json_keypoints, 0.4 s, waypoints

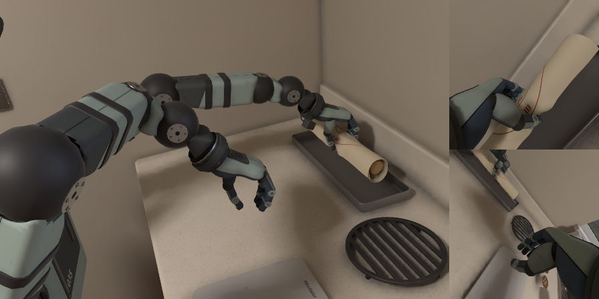R 461 -30 172, 0 0 -100, 100 1 0, 20, tips 13 23 104, 18 55 105, 3 55 105, -10 56 102. L 758 252 79, 18 -1 -98, -98 -4 -18, 38, tips 14 -11 105, 17 -62 105, 3 -61 106, -11 -60 102. Base. Camera 372 -619 609, 9 87 -48, 98 -18 -13
{"right": {"points": [461.0, -29.6, 291.6, 440.8, -30.0, 171.6, 480.7, -29.7, 171.5], "thumb": [12.8, 22.8, 104.2], "index": [17.5, 55.2, 105.3], "middle": [3.3, 55.3, 105.0], "ring": [-10.5, 56.1, 102.1]}, "left": {"points": [736.4, 253.0, 197.3, 729.2, 250.9, 74.1, 786.4, 253.1, 84.5], "thumb": [13.9, -10.6, 104.6], "index": [17.2, -62.3, 105.4], "middle": [3.3, -60.6, 105.9], "ring": [-10.6, -60.1, 102.2]}, "base": [0.0, 0.0, 0.000]}

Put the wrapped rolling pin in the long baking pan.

{"right": {"points": [461.0, -29.7, 291.4, 440.6, -30.1, 171.5, 480.8, -29.7, 171.4], "thumb": [12.8, 22.8, 104.1], "index": [17.6, 55.8, 105.0], "middle": [3.3, 55.2, 105.1], "ring": [-10.1, 55.6, 101.6]}, "left": {"points": [738.6, 252.7, 187.2, 738.4, 250.8, 65.3, 781.2, 252.1, 72.9], "thumb": [14.9, -43.8, 95.6], "index": [17.2, -45.3, 101.3], "middle": [3.3, -49.4, 102.5], "ring": [-10.6, -57.0, 101.6]}, "base": [0.0, 0.1, 0.000]}
